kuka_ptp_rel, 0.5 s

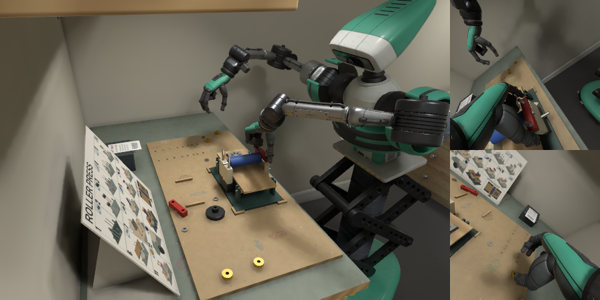R joints 147 78 -118 116 82 -70 40, 527 -313 984, -1 0 -100, 100 0 -1, 44, tips 15 17 125, 23 76 125, 6 76 125, -10 40 66, -21 39 60. L joints 128 34 -110 103 131 -49 -35, 461 -25 927, -4 0 -100, -1 100 0, 59, tips 15 4 124, 15 -98 126, 6 -43 74, -10 -40 66, -21 -39 59. Torso joints 161. Base. Camera 898 767 1415, -31 -82 -47, -94 35 1

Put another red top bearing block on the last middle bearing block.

R: PTP_REL {A1 -0.10, A2 -0.17, A3 -0.06, A4 -0.12, A5 -0.01, A6 0.11, A7 0.04}
R: GRIP(44.1)
L: PTP_REL {A1 5.82, A2 -0.67, A3 4.90, A4 -4.60, A5 5.52, A6 -8.83, A7 1.33}
L: GRIP(59.0)
